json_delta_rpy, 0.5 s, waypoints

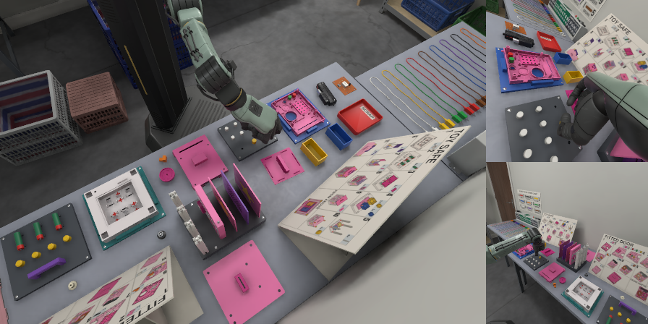R 482 -352 52, 0 2 -100, 100 1 0, 9, tips 22 36 129, 23 77 131, 8 52 89, -13 48 79. Base. Camera 570 -810 770, -13 43 -89, 95 31 1

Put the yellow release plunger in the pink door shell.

{"arm": {"position": {"x": -6.3, "y": -19.5, "z": -31.3}, "rotation": {"roll": -0.9, "pitch": 0.2, "yaw": 0.0}, "grip": 0.09, "thumb": {"thumb_x": 0.0, "thumb_y": -0.1, "thumb_z": 0.0}, "index": {"index_x": -0.3, "index_y": -0.5, "index_z": -0.1}, "middle": {"middle_x": 0.0, "middle_y": 0.7, "middle_z": -1.3}, "ring": {"ring_x": 0.0, "ring_y": 0.0, "ring_z": 0.1}}, "base": {"forward": -0.1, "left": 0.0, "turn_left": 0.0}}
